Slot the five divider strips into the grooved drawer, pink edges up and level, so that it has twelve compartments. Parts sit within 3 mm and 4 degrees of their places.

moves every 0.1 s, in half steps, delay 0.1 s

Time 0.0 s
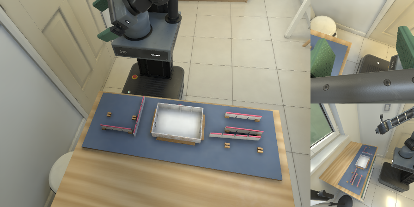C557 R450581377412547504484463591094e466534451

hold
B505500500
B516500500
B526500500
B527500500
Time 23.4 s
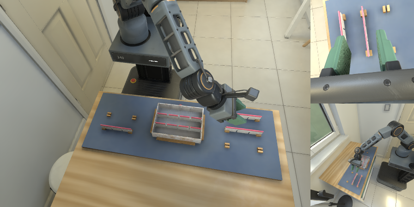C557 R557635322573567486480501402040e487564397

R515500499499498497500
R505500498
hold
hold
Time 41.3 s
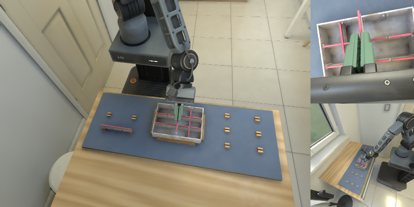C557 R505648328487570430402500519002e484549411

R500508500500500500500
R500504496
R498500493
R497500497497500501500
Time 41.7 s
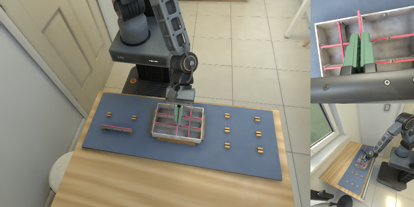C557 R505649327487570430402500519002e484550410

R499502502493500502500
R499506502491500501500
R501508503493500502500
R501510503
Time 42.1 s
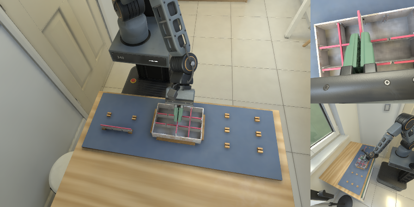C557 R505650328486567427402500519002e485551410

R502512501
R500516500
R500518500
R500520500
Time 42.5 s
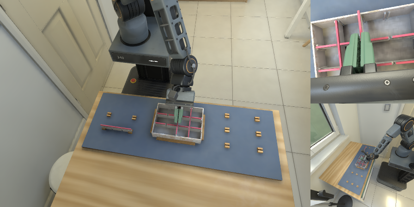C557 R505653328486566426402500519002e486553408

R500520500
R500518500
R500512500
hold
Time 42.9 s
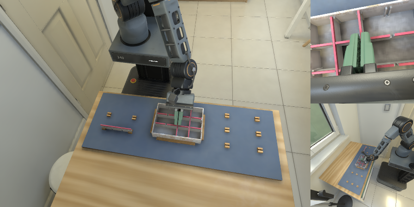C557 R505657328486566426402500519002e487555406

hold
hold
R500502500500500500512
hold
hold
